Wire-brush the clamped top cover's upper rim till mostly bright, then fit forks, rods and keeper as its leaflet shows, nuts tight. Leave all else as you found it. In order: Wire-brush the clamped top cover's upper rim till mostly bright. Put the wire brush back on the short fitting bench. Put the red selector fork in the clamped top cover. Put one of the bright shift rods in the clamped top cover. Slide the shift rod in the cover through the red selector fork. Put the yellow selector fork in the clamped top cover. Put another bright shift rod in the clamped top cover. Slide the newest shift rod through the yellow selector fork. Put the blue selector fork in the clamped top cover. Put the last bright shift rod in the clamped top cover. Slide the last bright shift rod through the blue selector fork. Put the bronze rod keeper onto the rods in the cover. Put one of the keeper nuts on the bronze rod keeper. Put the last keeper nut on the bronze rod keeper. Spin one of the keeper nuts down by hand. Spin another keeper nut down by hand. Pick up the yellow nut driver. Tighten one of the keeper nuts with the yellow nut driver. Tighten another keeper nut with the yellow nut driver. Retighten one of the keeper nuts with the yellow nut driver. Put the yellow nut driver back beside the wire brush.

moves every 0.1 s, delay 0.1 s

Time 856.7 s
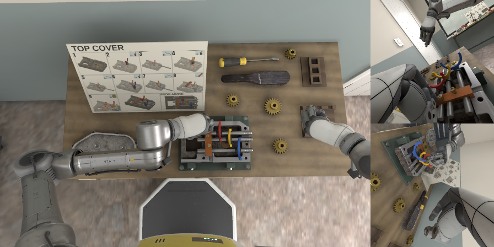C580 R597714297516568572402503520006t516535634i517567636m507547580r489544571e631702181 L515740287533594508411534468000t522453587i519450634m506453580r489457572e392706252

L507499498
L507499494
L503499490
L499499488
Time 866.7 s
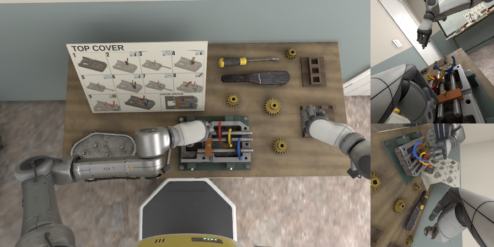C580 R597714297516568572402503520006t516535634i517567636m507547580r489544571e631702181 L515740282533594508411534468000t522452587i520454632m506453580r489457572e392709248

L500500513i499494502
L503500512i499493503
L510500507i499494502
L511499499i499497501
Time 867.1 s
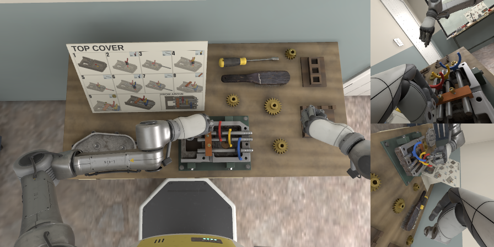C580 R596714297516568572402503520006t516535634i517567636m507547580r489544571e631702181 L515740287533594508411534469000t522453587i519451634m506453580r489457572e393706251

L506498491
L500499488
L497499487
L496500487
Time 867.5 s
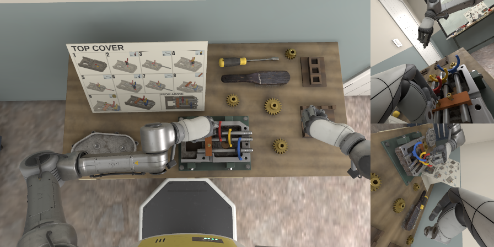C580 R597714297516568572402503520006t516535634i517567636m507547580r489544571e631702181 L518740285533594508411534468000t522452587i518446635m506453580r489457572e395709251

L496500486i501503499
L494499488i501505499
L489499493i501504499
L489499499i500501500
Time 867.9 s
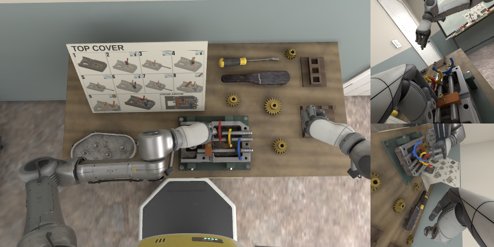C580 R597714297516568572402502520006t516535634i517567636m507547580r489544571e631702181 L517740280533594508411533468000t522452587i519448635m506453580r489457572e394711247

L492499506
L497500510
L501500511
L503499511i499498501
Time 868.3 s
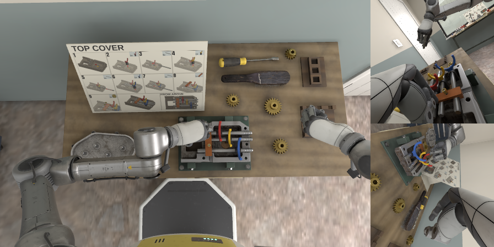C580 R597714297516568572402503520006t516535634i517567636m507547580r489544571e631702181 L514740283533594508411533468000t522452587i519452633m506453580r489457572e391708247

L502499513i499497501
L501499512i498492503
L501500505
hold
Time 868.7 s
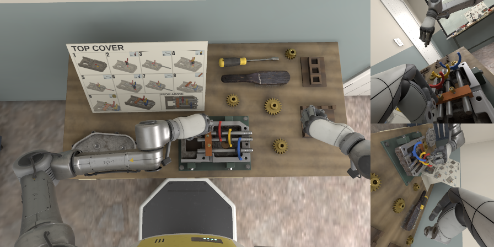C580 R597714297516568572402503520006t516535634i517567636m507547580r489544571e631702181 L515740287533594508411533469000t522452587i519449634m506453580r489457572e392706251

Li500501500
Li500501500
hold
L500499500
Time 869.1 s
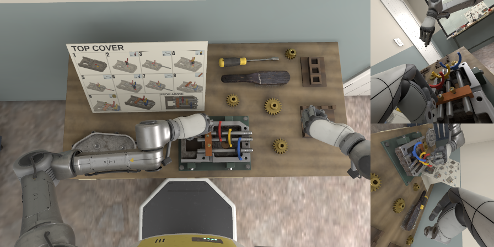C580 R597714297516568572402503520006t516535634i517567636m507547580r489544571e631702181 L515740287533594508411534468000t522452587i519448635m506453580r489457572e392706251

L505499500
L510499500
L509499496
L505499490
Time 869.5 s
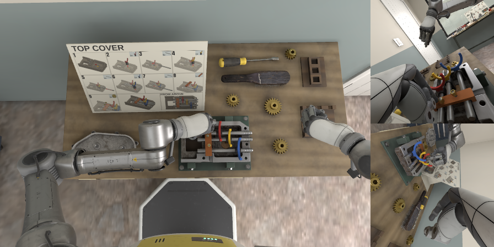C580 R597714297516568572402503520006t516535634i517567636m507547580r489544571e631702181 L518740288533594508411533468000t522452587i519449634m506453580r489457572e394707252

L499499487
L496499487
L495500486
L496500486
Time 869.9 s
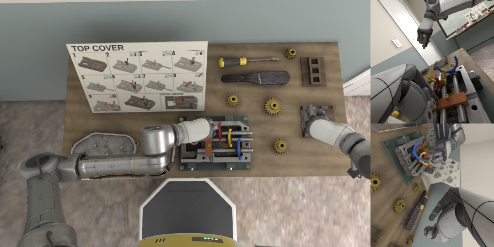C580 R597714297516568572402502520006t516535634i517567636m507547580r489544571e631702181 L518740283533594508411534468000t522452587i518446635m506453580r489457572e395709250

L492499490
L488499496i500501500
L489499503i500499500
L494499508
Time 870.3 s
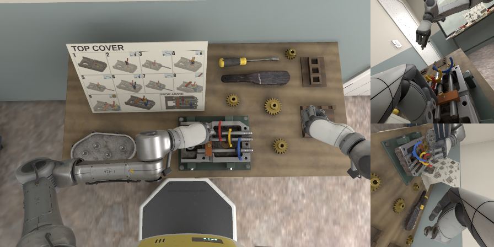C580 R596714297516568572402503520006t516535634i517567636m507547580r489544571e631702181 L515740280533594508411534468000t522452587i519449634m506453580r489457572e392710246

L499500511
L503500511i500501500
L503499512i500499501
L502499513
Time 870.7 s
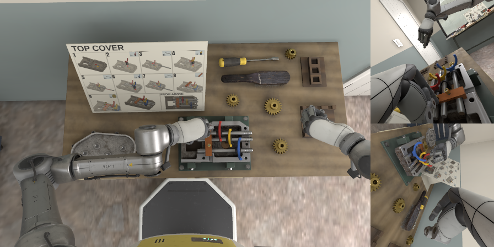C580 R596714297516568572402503520006t516535634i517567636m507547580r489544571e631702181 L515740284533594508411533469000t522452587i520456631m506453580r489457572e392708249

L501500508i499494502
Li499495502
Li499498501
hold
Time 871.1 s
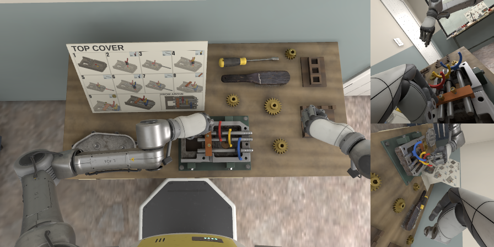C580 R597714297516568572402502520006t516535634i517567636m507547580r489544571e631702181 L515740288533594508411533469000t522453587i519450634m506453580r489457572e392706251

hold
hold
L499491498
L500484494
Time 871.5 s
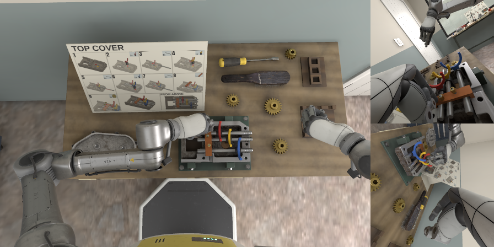C580 R597714297516568572402503520006t516535634i517567636m507547580r489544571e631702181 L515740287533594508411533468000t522452587i519449634m506453580r489457572e392707251

L501488483
L502498474
L501507479
L500512490
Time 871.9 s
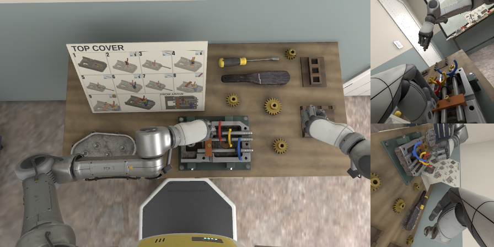C580 R597714297516568572402502520006t516535634i517567636m507547580r489544571e631702181 L516736280533594508411534468000t522452587i519449634m506453580r489457572e393708249

L500509498
hold
hold
hold
